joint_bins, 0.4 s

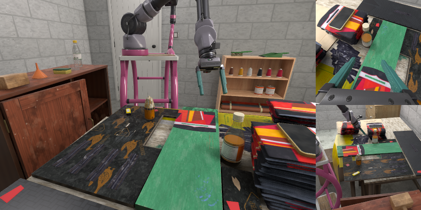R joints -62 56 -31 106 151 5 76, 793 266 201, 57 6 -82, 2 -100 -6, 80. Camera 1418 34 381, -94 2 -35, 2 100 0

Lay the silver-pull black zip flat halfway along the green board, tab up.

133 137 162 82 98 71 193 255
